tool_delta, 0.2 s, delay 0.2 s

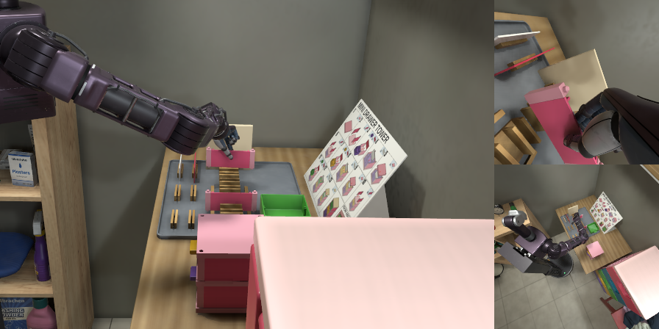R -18 627 1429, 44 89 12, -6 -10 99, 0, tips 13 32 104, 20 44 105, 6 44 105, -8 33 52, -18 33 47. Base. Camera 1525, 2 42 91, 100 -5 0

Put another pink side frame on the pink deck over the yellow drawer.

R492501485500500500500t501507498i499497499m499496498r500501497l500500498 B500500500
